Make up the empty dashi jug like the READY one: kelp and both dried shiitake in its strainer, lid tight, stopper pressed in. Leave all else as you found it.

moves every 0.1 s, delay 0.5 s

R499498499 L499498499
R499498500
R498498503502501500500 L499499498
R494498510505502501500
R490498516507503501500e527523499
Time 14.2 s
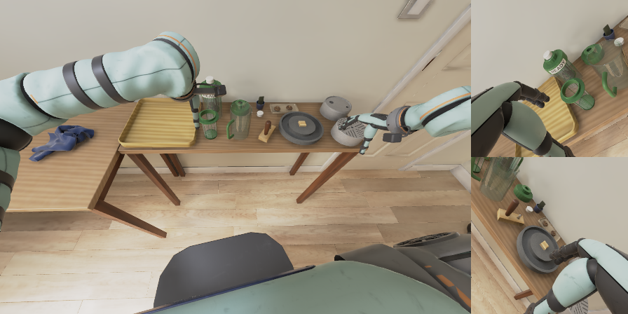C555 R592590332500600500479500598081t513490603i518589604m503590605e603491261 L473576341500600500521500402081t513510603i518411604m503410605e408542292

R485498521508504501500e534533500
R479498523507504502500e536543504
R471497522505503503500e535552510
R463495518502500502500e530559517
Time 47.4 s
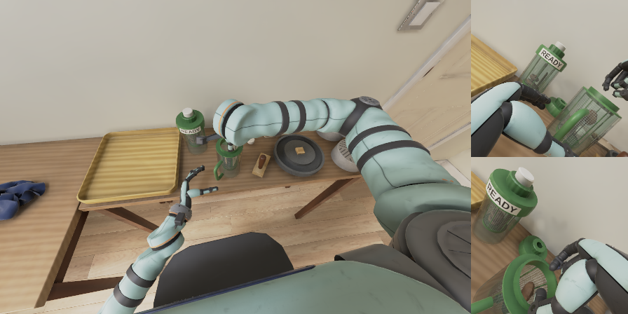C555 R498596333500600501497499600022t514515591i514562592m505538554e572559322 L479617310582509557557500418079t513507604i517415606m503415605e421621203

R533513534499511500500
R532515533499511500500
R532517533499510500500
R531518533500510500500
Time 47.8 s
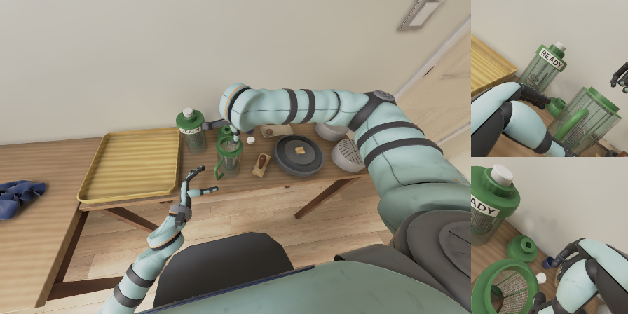C555 R505594342500600499505501600027t513512591i513567591m505537561e579559320 L479617310582509557557500418079t513507604i517415606m503415605e422621203

R531520532500511500500
R530521532500511500500
R529522532500510500500
R528525530499510501500
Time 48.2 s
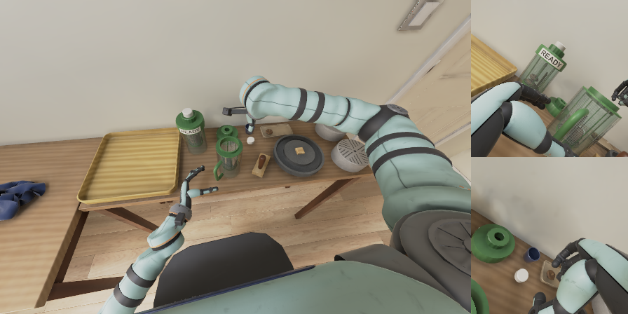C555 R519601357499600496521504598027t513512591i513567591m505537562e587563316 L479618310582509557557500418079t513507604i517415606m503415605e421621203

R526528528499511501500
R524531525500510500500
R517531518500509500500
R509528510500507500500
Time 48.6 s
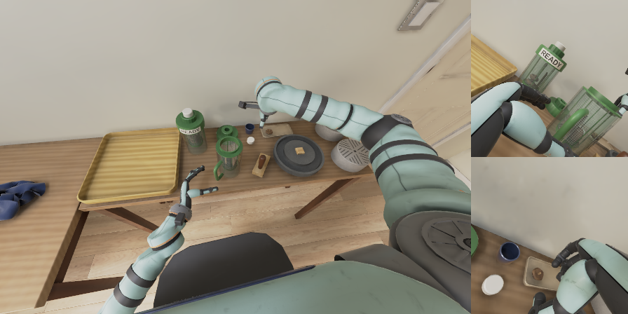C555 R533611372498600495536505593027t513512591i513567591m505537562e589568314 L479618310582509557557500418079t513507604i517415606m503415605e421621203

R503516503501504500500
hold
hold
hold
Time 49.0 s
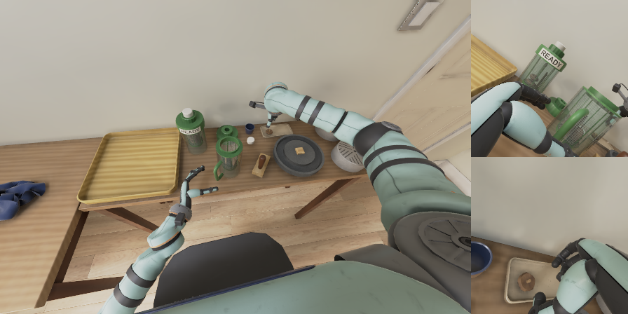C555 R543627383496600493551508585027t513512591i513567591m505537562e587573313 L479618310582509557557500418079t513507604i517415606m503415605e421621202

R499506500
R499513500
R499514499
R499513499
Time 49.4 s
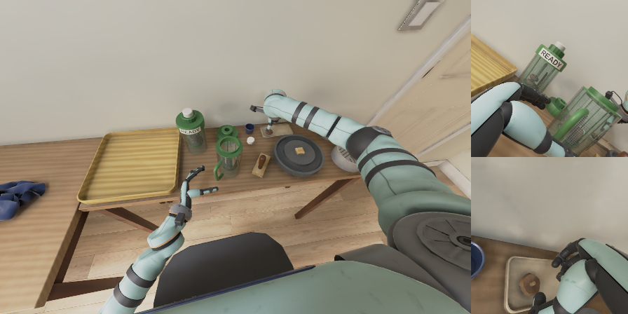C555 R544629384496600494553507584027t513512591i513567591m505537562e585575313 L479618310582509557557500418079t513507604i517415606m503415605e421621202

R500512499
R500510499
R499505499
hold
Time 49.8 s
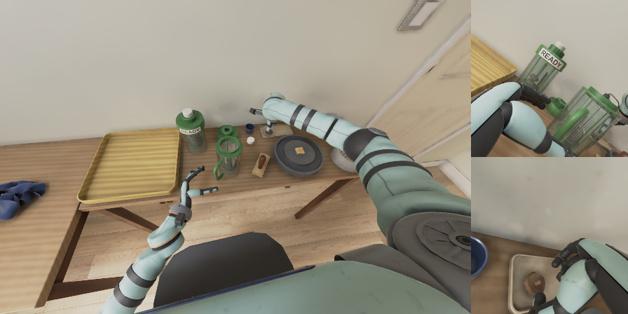C555 R544634384496600494553507584027t513512591i513567591m505537562e584577312 L479618310582509557557500418079t513507604i517415606m503415605e421621203

hold
hold
R500498498504500498500t501506500i501494500
R500499498507500496500t501512500i501489500
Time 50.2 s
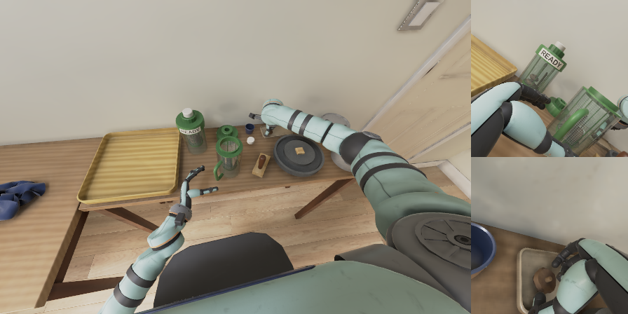C555 R543639384496600494553507584027t513512591i513567591m505537562e582579312 L479618310582509557557500418079t513507604i517415606m503415605e421621203

R500499499505500497500i501488500
Ri501495500
Rt499498499i500499499
Rt499497498i500497498m500500499
Rt500499498i501495497m500500497
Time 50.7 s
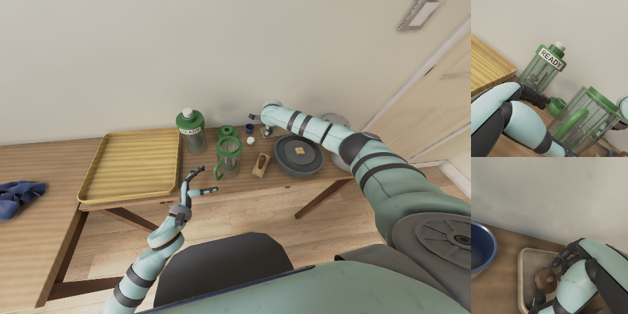C555 R544639384498600498553503585023t514514591i513564592m505537562e583580311 L479618310582509557557500418079t513507604i517415606m503415605e421621202

R500497499t500500499i500497499
R499486497500498500500t501504499i501496499m500500497
R496475494500496500500m500500497
R488468486500493500500t501505499i501494499
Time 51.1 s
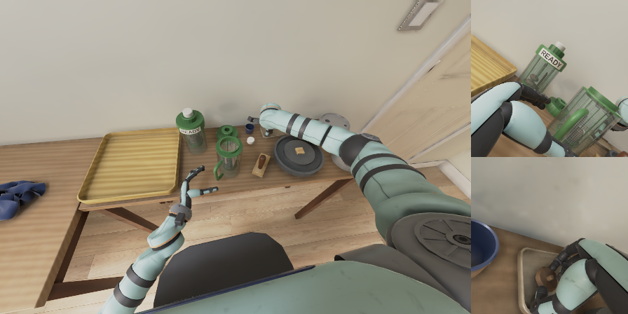C555 R544639384500600500553500585017t514519591i514559592m505537562e583580312 L479618310582509557557500418079t513507604i517415606m503415605e421621203

R480466477500489499500t500505499i501493498m500500497
R475466472500487499500i501492498
R472466469500486500500m500500498e507487502
R471468468499486500500t500505498m500500498
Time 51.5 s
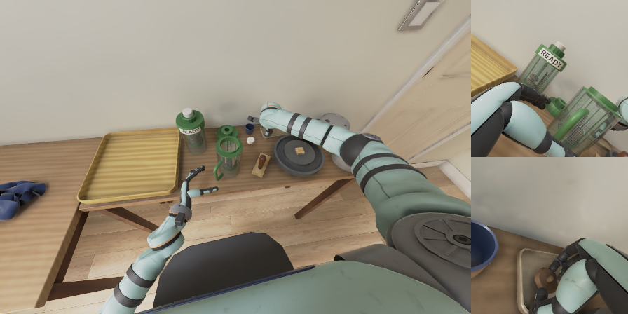C555 R543636383500600500552500586017t514518590i514558591m505537559e585578311 L479618310582509557557500418079t513507604i517415606m503415605e421621202

R470469467499486500500
R469470466499486500500
R469471466499486500500i501493497m500501499
R469472465499486500500
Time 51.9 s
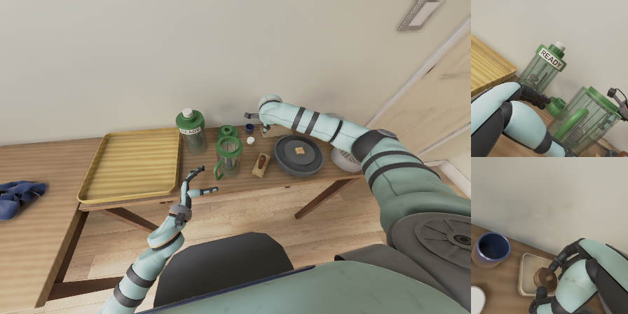C555 R534622374501600501537499593016t515518591i514557592m505537556e590573311 L479618310582509557557500418079t513507604i517415606m503415605e421621203

R468473465499486500500
R467476464499486500500
R467479464500486500500
R469485465500488500500
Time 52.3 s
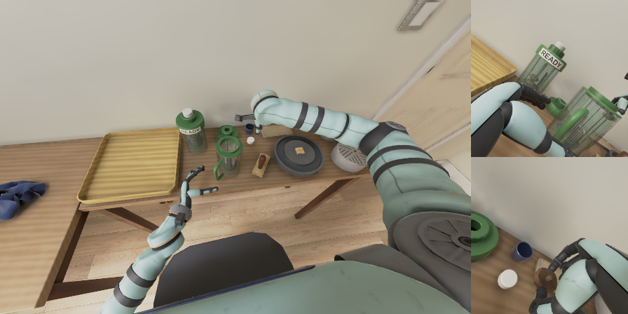C555 R521609360501600501516499599016t515519591i514557592m505537554e588569314 L479618310582509557557500418079t513507604i517415606m503415605e421621203

R472493469499489500500
R480504479499491501500
R490511488499493501500
R497509494
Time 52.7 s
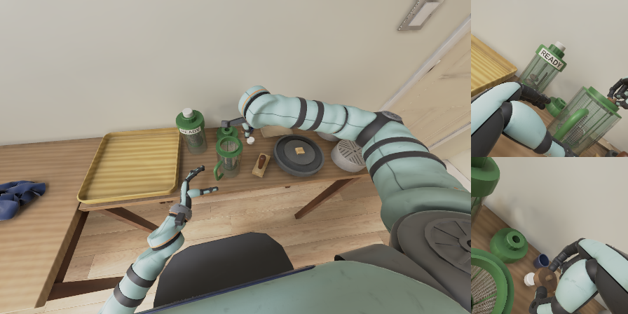C555 R508598345501600501495499600016t515519591i514557592m505538553e582564318 L479618310582509557557500418079t513507604i517415606m503415605e421621203

R499502498500499500500
R500499499
hold
hold
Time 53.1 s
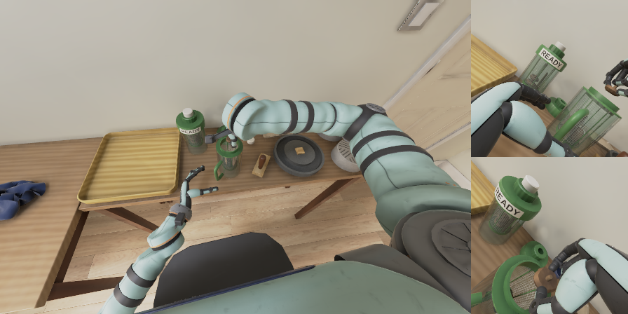C555 R497599333500600501479499598016t515519591i514557592m505538553e576566319 L479618310582509557557500418079t513507604i517415606m503415605e422621203

hold
Rt500502499i501496498 Lt500495500i500503500m500506500
R500498499t499500500i500499500 Lt500489500i500509500m500511500
R500497499t500499500i500501500 Lt499489500i500509500m500512500
R500497499t500498500i500502500 Lt499490499i500509499m500512500
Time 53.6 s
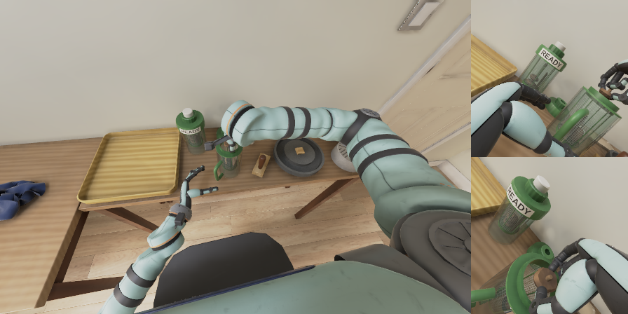C555 R497600333500600501478499597016t515519591i514557592m505538553e576567319 L479618310582509557557500418079t513507604i517415606m503415605e422621203

R500497499t500497500i500503500 Lt500490500i500509500m500512500
R500495499t500497500i500503500 Lt500490500i500510500m500505500
R500484500500497500500t498493500i498509500m500499504 Lt500495500i500504500m500505500
R500474502500494500500t498488505i498513503m500500505 Lt500497500i500504500m500503500
R500476512500490500500t499486509i499514508m500500505 Lt500501500m500501500
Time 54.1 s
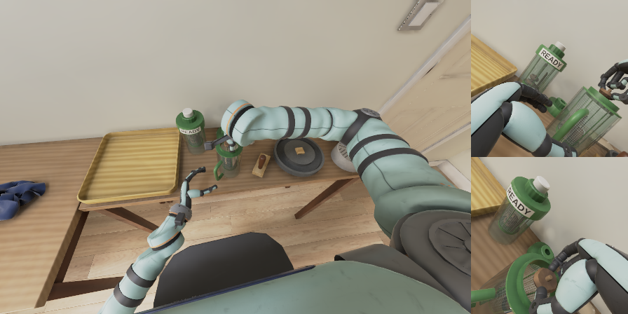C555 R497599333500600500478500597018t514518591i514558592m505538553e576567319 L479618310582509557557500418059t513496605i517424606m503426605e421621203

R498484522500487500500m500500505 Lt500496499i500505499m500502499
R497495530500485500500i500506505m500499504e504517495 Lt500499500i500503500m500501500
R497506536500483500500t500499501m500499503 Lt500496500i500503500m500502500
R498513538501482501500i500501501 Lt501491499i500506499m500504500
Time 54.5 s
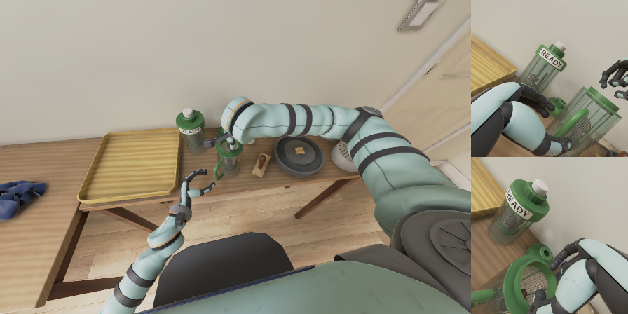C555 R497595333500600501475500597026t514512592i513565593m505537555e576563320 L479618310582509557557500418041t513487605i517433606m503434605e421621203

R498517537501481501500m500500501 L501499500t500499500i500499500m500501500
R497520534501481500500 L507499503t500502500m500499500
R497522533501482500500 L512500506
R497525531500482501500 L513500507
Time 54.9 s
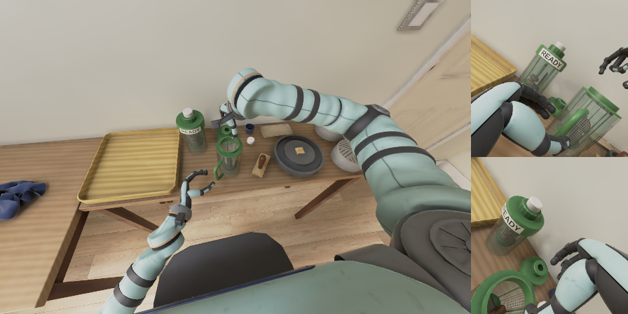C555 R496590344501600500455501590044t513500600i513578601m505537561e578568318 L479618310582509557557500418036t513485604i517437605m503436605e421621203

R498527529500482501500 L512500507
R498530526501482500500 L511500507
R497532522501482500500 L511500506
R498531514501484500500 L510499506
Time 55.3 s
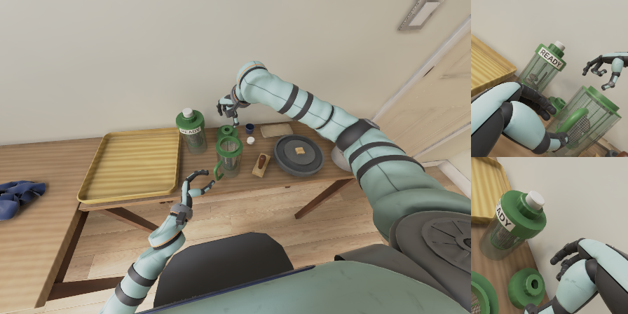C555 R495598361501600500432500573044t513501600i513578601m505536562e576574317 L481618312582509557557500418033t513483604i517437605m503438605e424622205

R499526507501487500500 L509499505
R499515502501493500500 L506499503
hold
R500499498
